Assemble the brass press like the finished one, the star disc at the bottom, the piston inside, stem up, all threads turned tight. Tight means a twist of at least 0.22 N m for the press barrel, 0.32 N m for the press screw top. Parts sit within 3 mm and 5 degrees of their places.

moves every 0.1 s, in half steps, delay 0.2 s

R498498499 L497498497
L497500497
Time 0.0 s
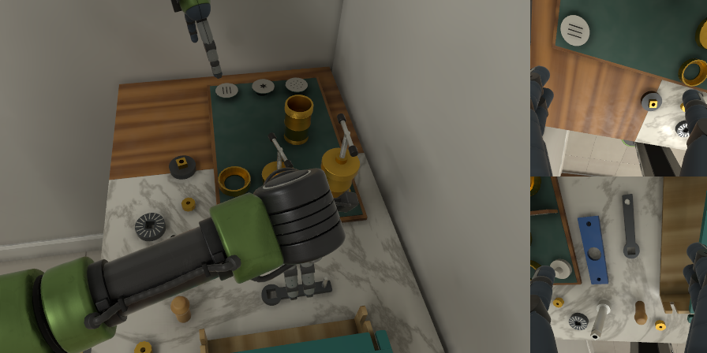C551 R514640331509599511515510402126t500425646i512574647m488574647e432585273 L473631438513599498535493406126t500575645i512426647m488426647e395559400

R498496499e504508501 L497508497e505502504
Re504520501 L497518497e505514504
Re504532501 L498530499e505528504
Re506540502 L498538499e505536504
Re506544502 L498542499e505540504
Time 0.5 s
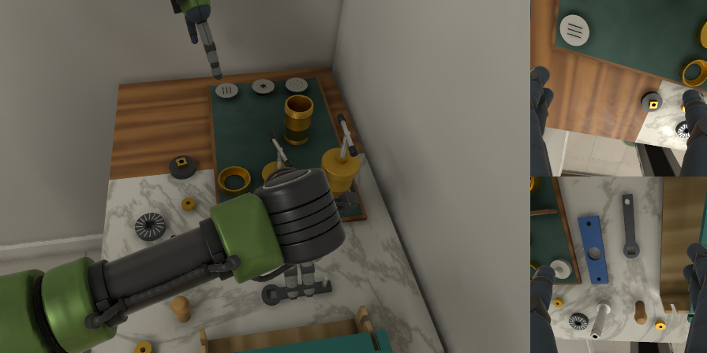C551 R514640331509599511515510402126t500425646i512574647m488574647e432588273 L473634438513599498535493406126t500575645i512426647m488426647e395561400

R498498499e507544504 L497544497e505542504
Re507540504 L497540497e503538503
R498500499e507532504 L497534497e503530503
Re507522504 L497522497e505518504
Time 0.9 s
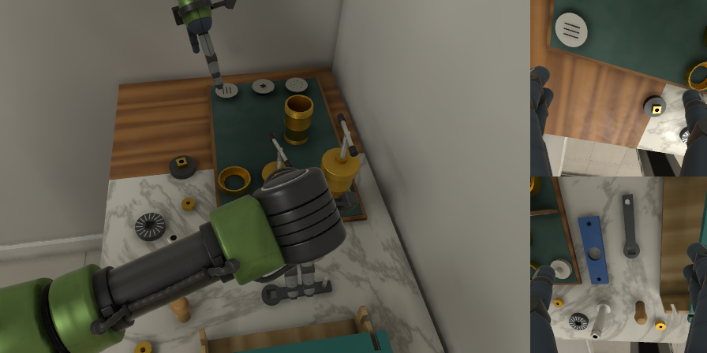C551 R514640331509599511515510402126t500425646i512574647m488574647e432595273 L473640438513599498535493406126t500575645i512426647m488426647e395568400

hold
hold
hold
hold
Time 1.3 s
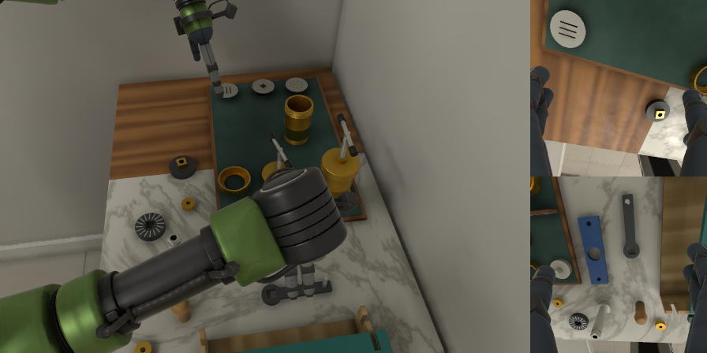C551 R514640331509599511515510402126t500425646i512574647m488574647e432598273 L473643438513599498535493406126t500575645i512426647m488426647e395571400

hold
B505503496
B515507490
B526513482
L503504505 B535517476
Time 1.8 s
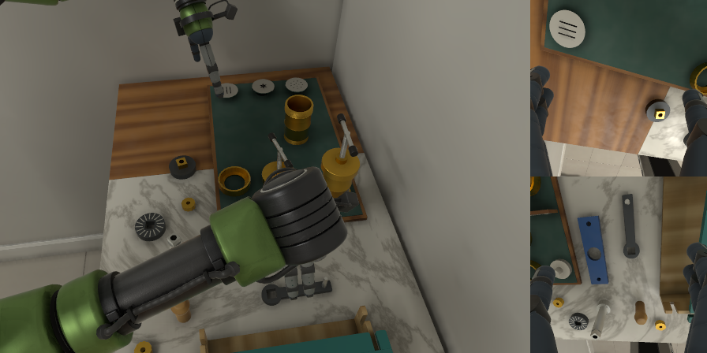C551 R514640330509599511514510402126t500425646i512574647m488574647e433597274 L474643438513599498534494406126t500575645i512426647m488426647e398571402

B542521471
B547522468
B550523466
B549523467
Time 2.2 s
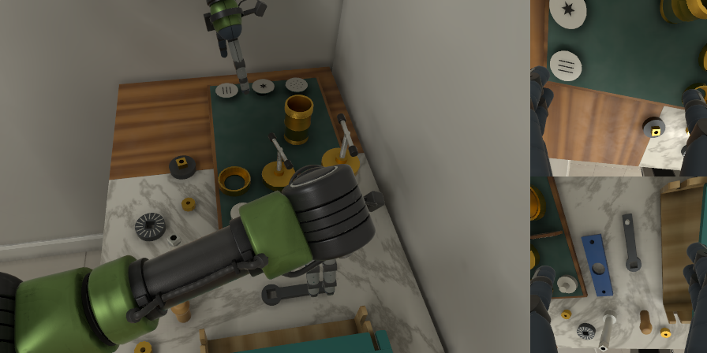C551 R526641333509599511507510401126t500425646i512574647m488574647e442597283 L494644443513599497527494404126t500575645i512426647m488426647e416570413

B545522469
B539519473
B531515478
B522510485
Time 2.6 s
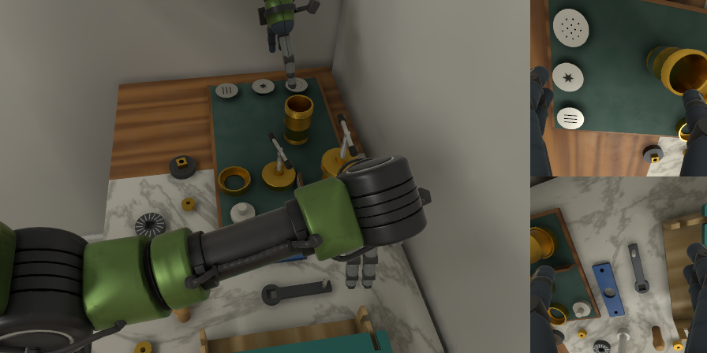C551 R541641335510599509498510401126t500425646i512574647m488574647e451598293 L519644448512599496518493402126t500575645i512426647m488426647e438571424

B511505492
hold
R494496494
hold
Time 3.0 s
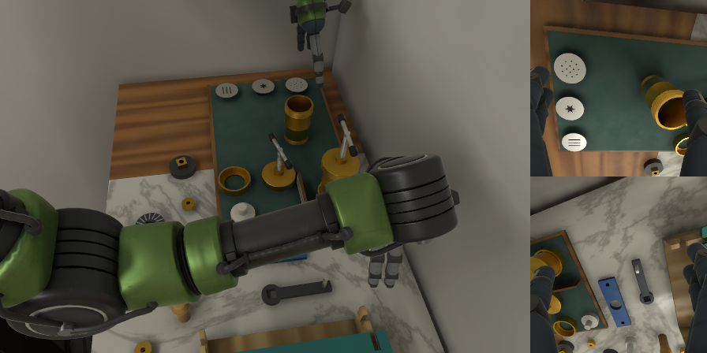C551 R547641336510599509494510401126t500425646i512574647m488574647e455598295 L530644449512599495514493401126t500575645i512426647m488426647e445572427

hold
hold
hold
hold
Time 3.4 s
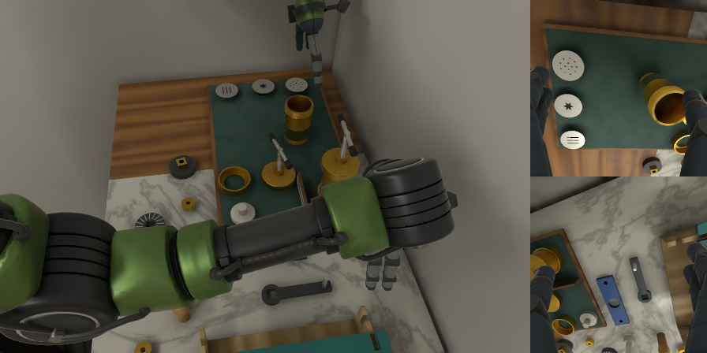C551 R546640334511599509494510401126t500425646i512574647m488574647e455598295 L528643447512599495514494401126t500575645i512426647m488426647e445571427

hold
hold
L486502504500488500500t500494500i500506500m500506500
L476510514501474503500t500488500i500512500m500512500
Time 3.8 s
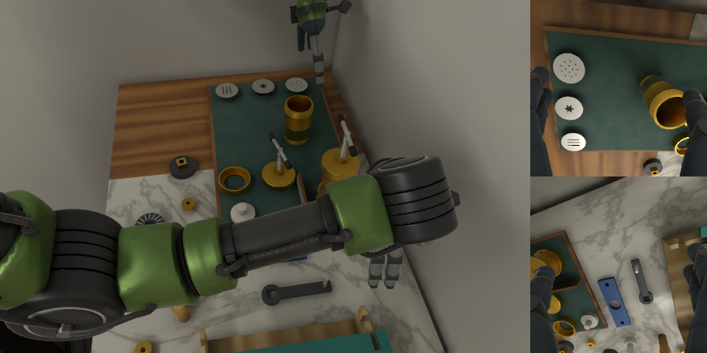C551 R547641335511599509494510401126t500425646i512574647m488574647e455598295 L529644448512599495514493401126t500575645i512426647m488426647e445571427

L463522525499456506500t500488500i500512500m500512500
L454528534499444506500t500489500i500511500m500511500
L445532540498434508500t500489500i500511500m500511500
L440534542498430508500t500489500i500511500m500511500
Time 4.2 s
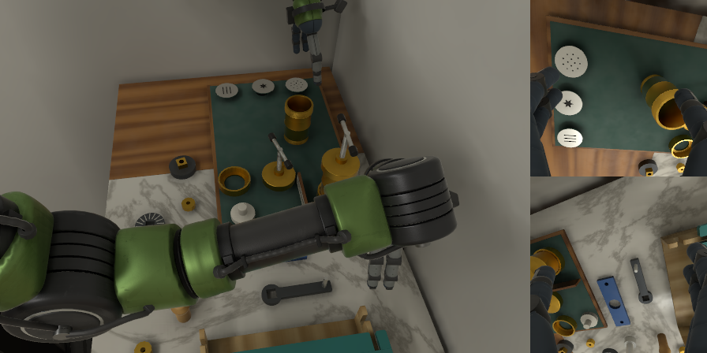C551 R547640335511599509494510401126t500425646i512574647m488574647e455598295 L526646450511599497528494404108t500563646i512438647m488438647e439577426

L439536544498426508500t500489500i500511500m500511500
L438536545498424508500t500489500i500511500m500511500
L439536544500424509500t500500499i500500499m500500499
L438536545500426509500t500496500i500503500m500503500
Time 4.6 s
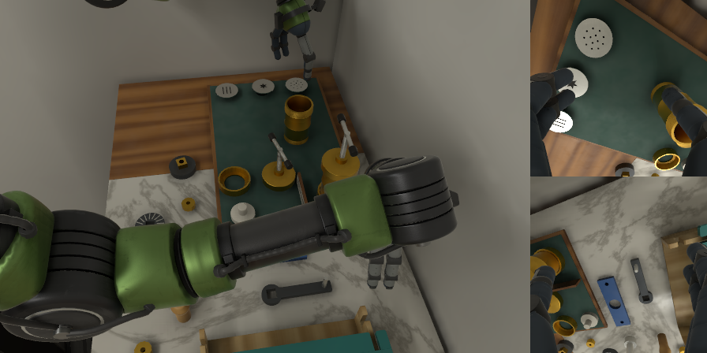C551 R546640335511599509494510401126t500425646i512574647m488574647e455598295 L517651457507600499560495421082t500550646i512451647m488451647e429585424

L442536541500430509500i500503500m500503500
L446532539501434507500t500495500i500505500m500505500
L456526533500446504500t500500499i500501500m500501500
L466520524500458504500t500494500i500504500m500504500
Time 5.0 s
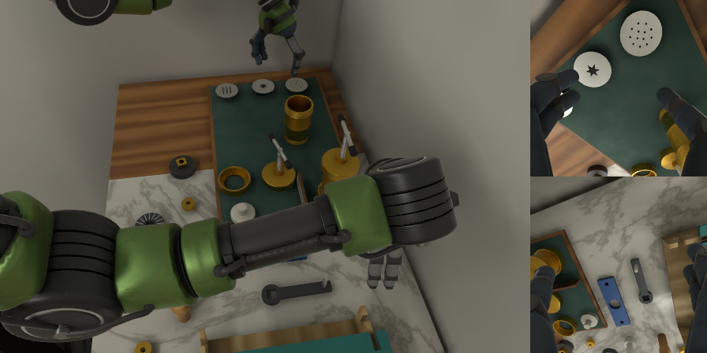C551 R547640335511599509494510401126t500425646i512574647m488574647e455598295 L508657464503600500586498449073t500546646i512455647m488455647e421591422

L477512517501472503500t500498500i500502500m500502500
Lt500494500i500504500m500504500
Lt500501500i500501500m500501500
L497500498t500501500
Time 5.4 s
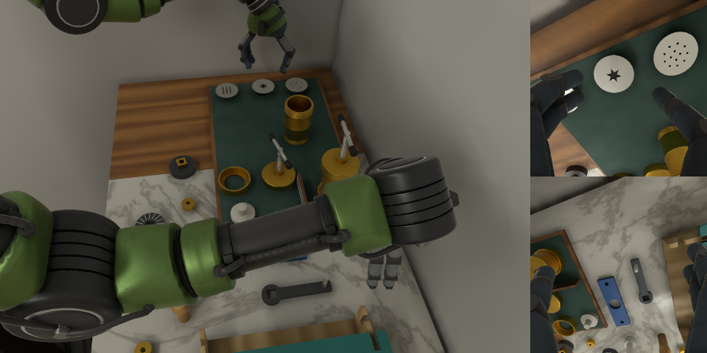C551 R546640335511599509494510401126t500425646i512574647m488574647e455598295 L503660468500600500595500470067t500542646i512458647m488458647e418593420

L497500498500500500500
hold
hold
hold
L497496498
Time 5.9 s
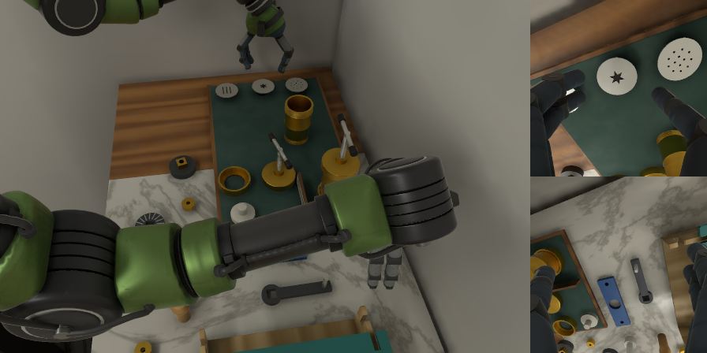C551 R546640335511599509494510401126t500425646i512574647m488574647e455598295 L503660468500600500596500471066t500542645i512459647m488459647e418593420

R497498498
hold
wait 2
R498498499
hold
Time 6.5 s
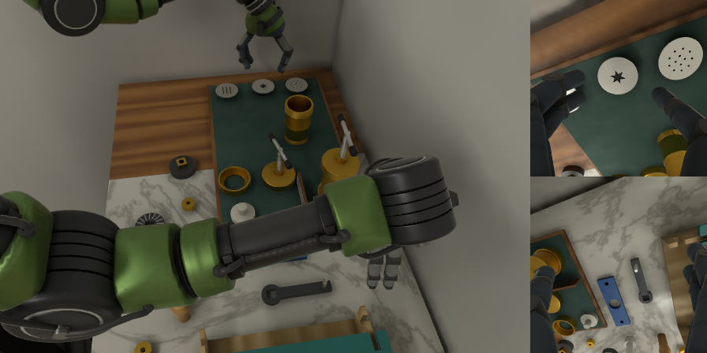C551 R546640335511599509494510401126t500425646i512574647m488574647e455598295 L503660468500600500596500471066t500542645i512459647m488459647e418593420

hold
L498522492
L495546488
L494562485
L495564488
L498556492
L497548496
